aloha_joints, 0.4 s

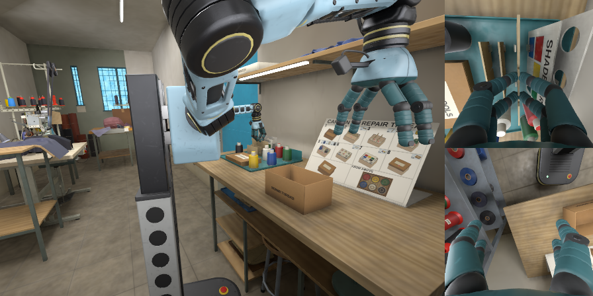R joints 30 114 -12 110 -63 101 104, 335 -440 296, 0 0 -100, 0 100 0, 112, tips 19 -66 131, 19 66 131, -19 66 131, -19 -66 131. L joints 76 68 -71 58 -98 84 2, 519 578 110, 14 3 -99, 96 23 15, 0, tips 19 6 130, 19 -7 131, -19 -7 130, -19 7 130. Torso joints 671. Base. Camera -2 -739 354, 19 96 -20, 98 -20 -5
[1.329, 1.192, -1.231, 1.005, -1.712, 1.471, 0.027, 0.00, 0.019, 0.006, 0.130, 0.019, -0.007, 0.131, -0.019, -0.007, 0.130, -0.019, 0.007, 0.130, 0.531, 1.991, -0.204, 1.927, -1.097, 1.765, 1.819, 1.00, 0.019, -0.066, 0.131, 0.019, 0.066, 0.131, -0.019, 0.066, 0.131, -0.019, -0.066, 0.131, 0.671, 0.000, 0.000, 0.000]

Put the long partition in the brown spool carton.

[1.459, 1.173, -1.204, 1.184, -1.711, 1.788, 0.185, 0.00, 0.019, -0.009, 0.122, 0.019, 0.016, 0.117, -0.019, 0.016, 0.117, -0.019, -0.015, 0.117, 0.533, 1.992, -0.205, 1.928, -1.097, 1.765, 1.819, 1.00, 0.019, -0.066, 0.131, 0.019, 0.066, 0.131, -0.019, 0.066, 0.131, -0.019, -0.066, 0.131, 0.671, 0.000, 0.000, 0.000]
